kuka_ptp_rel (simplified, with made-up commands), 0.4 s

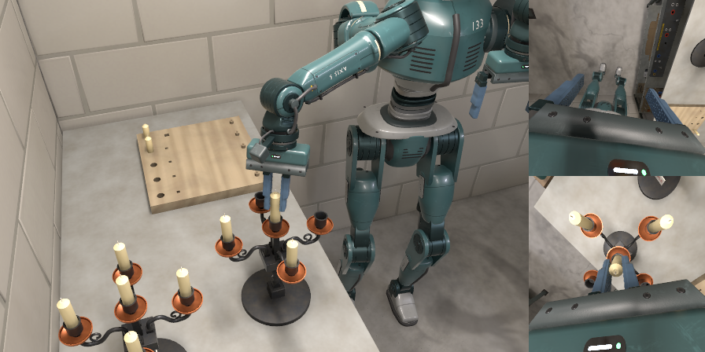R joints 118 -7 114 79 69 67 -48, 528 -484 1151, 25 -9 -97, -31 -95 0, 19. L joints 117 12 -89 85 -64 99 -105, 417 -4 1257, 0 0 -100, 0 -100 0, 110. Torso joints 491. Base. Camera 1214 -563 1780, -77 7 -63, 10 99 -2

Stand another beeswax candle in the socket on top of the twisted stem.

R: PTP_REL {A1 -0.74, A2 0.08, A3 0.55, A4 0.37, A5 0.70, A6 -0.96, A7 -0.48}
R: GRIP(0.0)
